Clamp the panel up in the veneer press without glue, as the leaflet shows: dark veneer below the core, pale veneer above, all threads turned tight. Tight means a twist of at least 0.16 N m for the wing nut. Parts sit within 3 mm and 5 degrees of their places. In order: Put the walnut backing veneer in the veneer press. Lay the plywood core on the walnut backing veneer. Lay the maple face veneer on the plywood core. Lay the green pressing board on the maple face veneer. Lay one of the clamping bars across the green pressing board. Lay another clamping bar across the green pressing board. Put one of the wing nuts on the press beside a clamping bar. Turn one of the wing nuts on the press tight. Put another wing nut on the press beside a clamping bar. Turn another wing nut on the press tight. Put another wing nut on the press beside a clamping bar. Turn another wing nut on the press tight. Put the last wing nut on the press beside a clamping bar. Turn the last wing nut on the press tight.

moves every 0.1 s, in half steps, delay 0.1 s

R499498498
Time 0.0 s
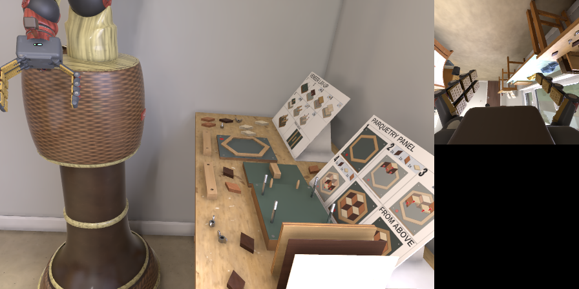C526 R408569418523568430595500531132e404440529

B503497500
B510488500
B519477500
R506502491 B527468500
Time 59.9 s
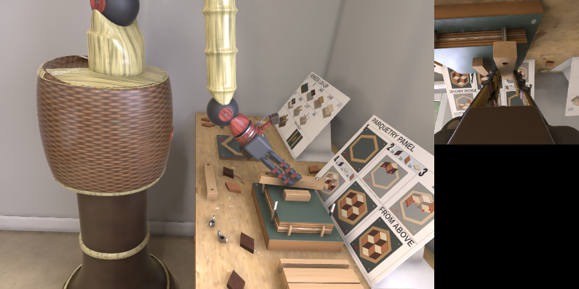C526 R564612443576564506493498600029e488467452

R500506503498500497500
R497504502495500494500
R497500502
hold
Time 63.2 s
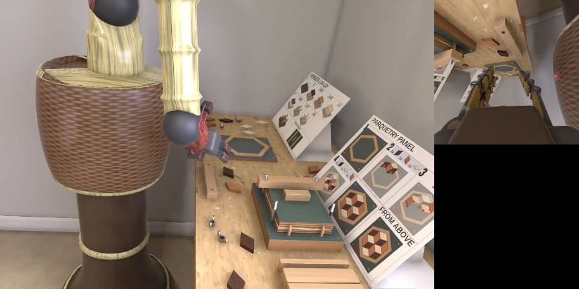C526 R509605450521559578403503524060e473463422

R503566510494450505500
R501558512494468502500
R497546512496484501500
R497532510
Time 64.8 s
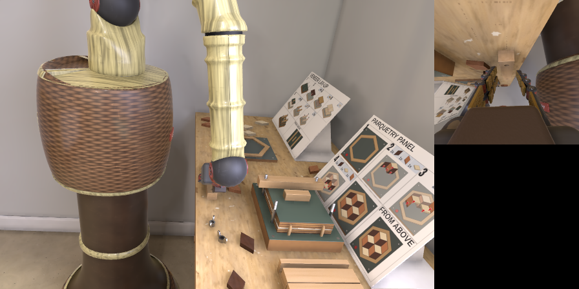C526 R510630455492560579401499490048e493487422

R497510502
hold
hold
R500496503500500500460
R500496503500500500460
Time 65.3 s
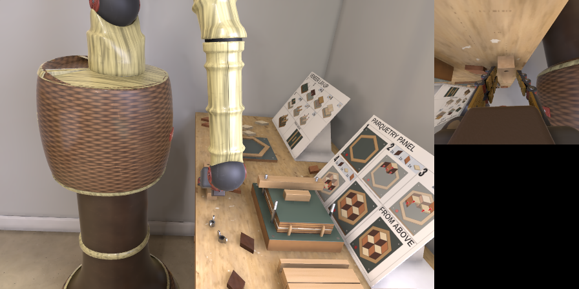C526 R510632455492560579400500490048e494490422

R498496501500500500460
hold
hold
R497498502500500500460
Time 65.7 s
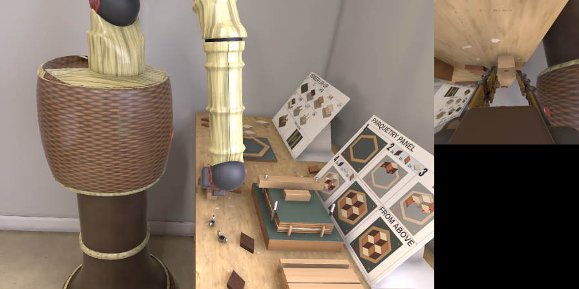C526 R510632455492560579400499490043e494490422

R498498504500500500464
hold
hold
hold
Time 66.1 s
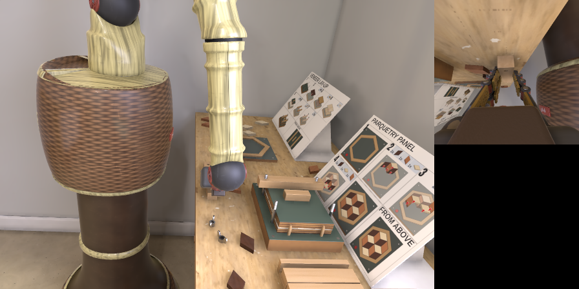C526 R510632455492560579400499490029e494490422

R498498501
hold
hold
R498472501
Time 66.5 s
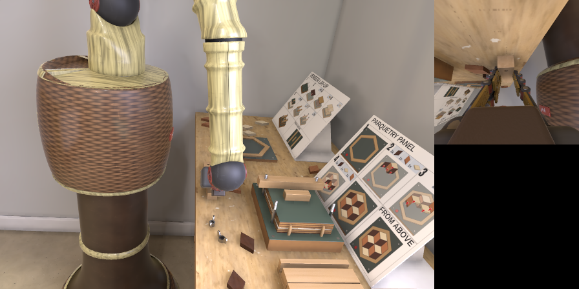C526 R510632455492560579400499490029e494490422

R498444501
R498416501
R498400501502504499500
R513396488500520497500
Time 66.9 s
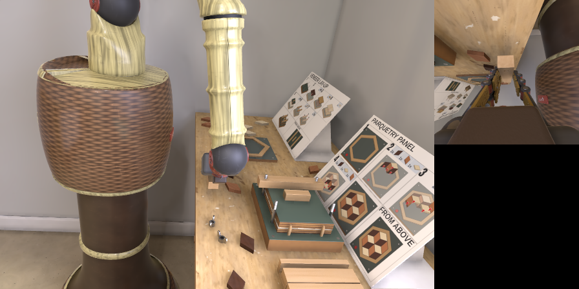C526 R510620455493561579400500491029e492481424

R529408475502538496500e447432506
R545440460501558494500e440458496
R557470449500574493500
R567484439501582494500
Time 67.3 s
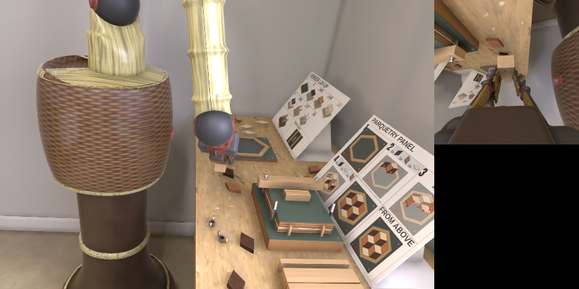C526 R517604449520562576403503523029e481465426

R571488434500582497500
R575486429500580500500
R577484425500580500500
R577484425501576502500
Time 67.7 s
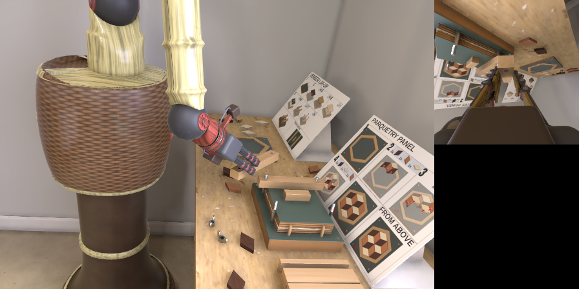C526 R533602434559561552432503573029e472461426

R572486429501568502500
R565486433503560500500
R558488441502552499500
R547494452502542499500
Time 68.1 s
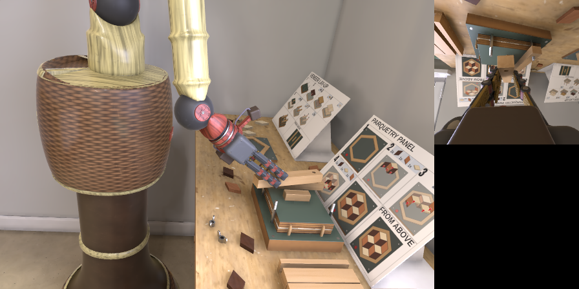C526 R548600419576562521473501596029e472459432

R536500464500532500500
R524506478500520500500
R512510489500512500500
R504510495
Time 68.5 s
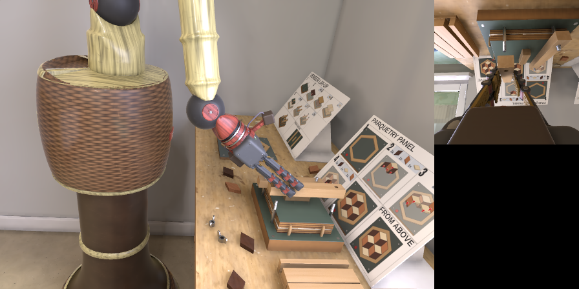C526 R555601412578562506492500600029e475460436

R500506500
hold
hold
hold
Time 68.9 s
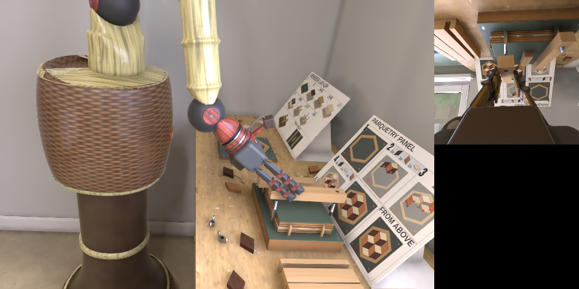C526 R556602412578562505494500600029e476462436

hold
R498498501
hold
hold
hold
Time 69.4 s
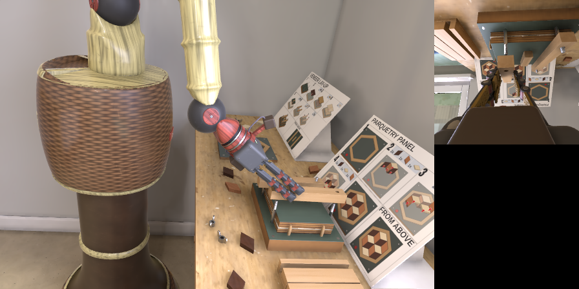C526 R556603411578562505494500600029e476462436

R500500503503500498500
R501504502
R500508500503500498500
R498510501
R498510504
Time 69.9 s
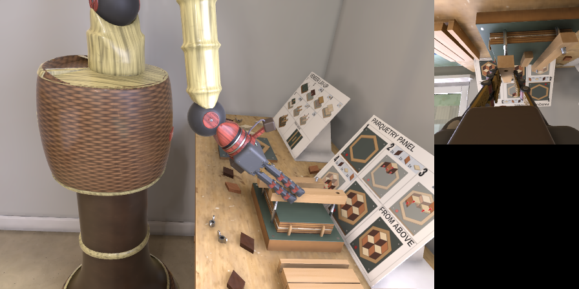C526 R556604411579561506494498600029e477464434

R498512504
R498514501501500504500
R502514499503500508500
R503512498504500505500
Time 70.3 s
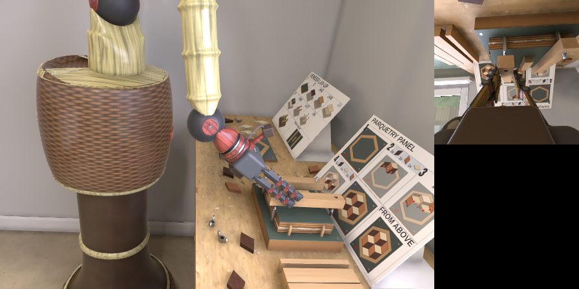C526 R556608412578562507494497600029e478466433

R500516500502500503500
R498512501
R498510501
R498508501
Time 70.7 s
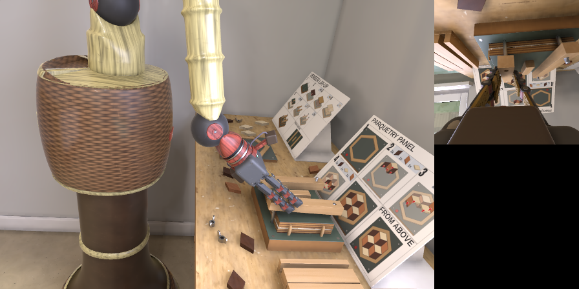C526 R557611411576564508494495600029e480468432

R498506501
R498504501496500495500
R497502502494500492500
R496500501
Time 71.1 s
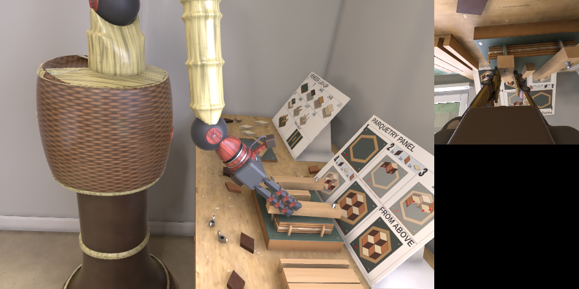C526 R557614411577563507494496600029e480471431

hold
hold
R497500502499500498500
R498504504498500497517
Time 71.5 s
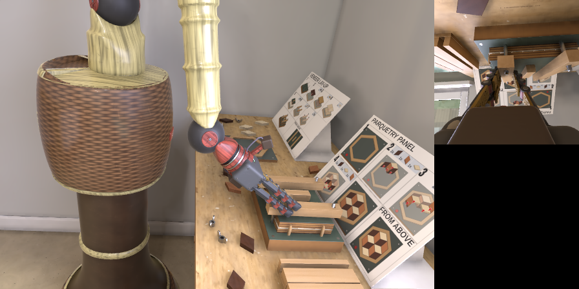C526 R556614411579562506494498600029e480472431

R498504504
hold
hold
hold
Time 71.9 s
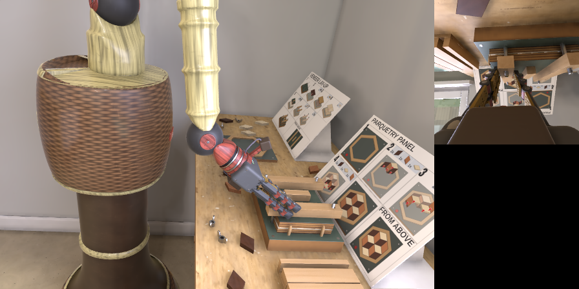C526 R556615411579561506494499600037e480473431

hold
R497494502
R491474501
R483448500497498500486
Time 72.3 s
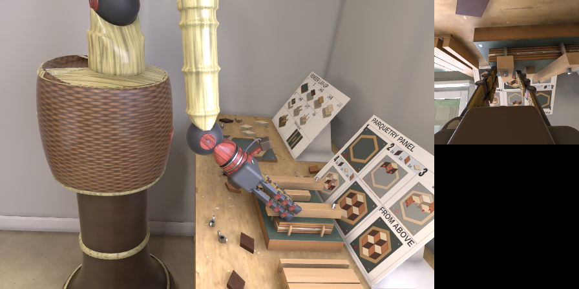C526 R556615412579561506494499600046e480473431

R469426498492488503500
R456426497487474507500
R451458491477450512500
R452502488466430517500
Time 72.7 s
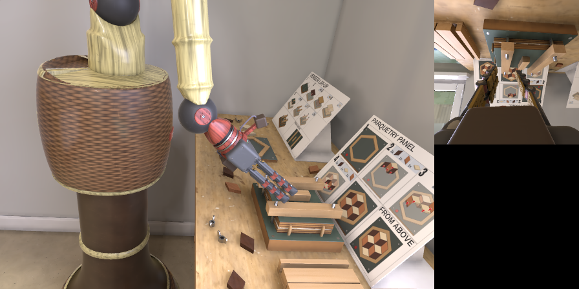C526 R549601411576564511481506598042e473461433

R452526485460420519500
R452528485458418520500
R451526486458418520500
R449526487456418522500
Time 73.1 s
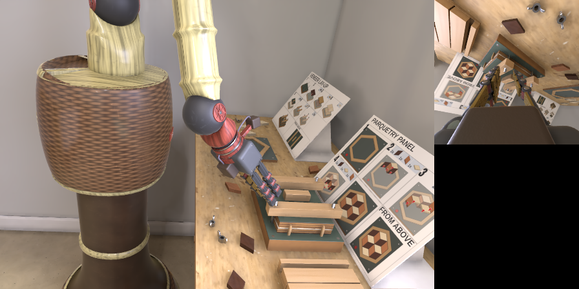C526 R539606408555578529430525567032e473458427

R449526487456420522500
R450524485456420522500
R451524483459420522500
R454524484461422521500
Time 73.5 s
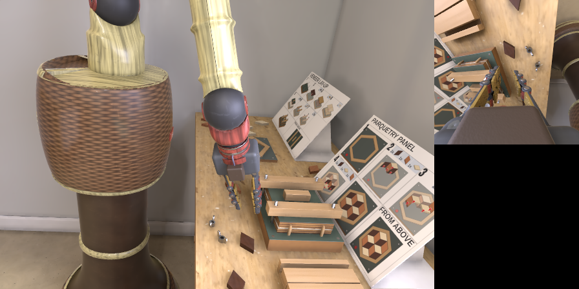C526 R529612405526593526403525509032e478456427

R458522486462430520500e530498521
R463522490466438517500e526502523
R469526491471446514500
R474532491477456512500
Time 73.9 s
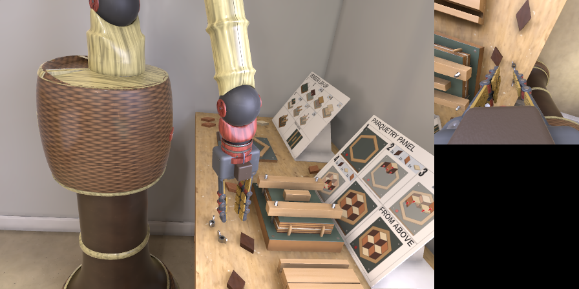C526 R520618402505599509410509458032e483456430

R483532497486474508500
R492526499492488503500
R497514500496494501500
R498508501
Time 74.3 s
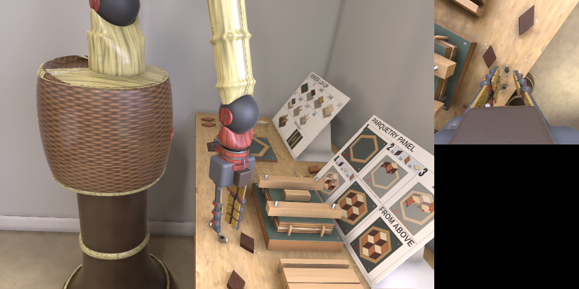C526 R518625400500600500418500442032e486459431

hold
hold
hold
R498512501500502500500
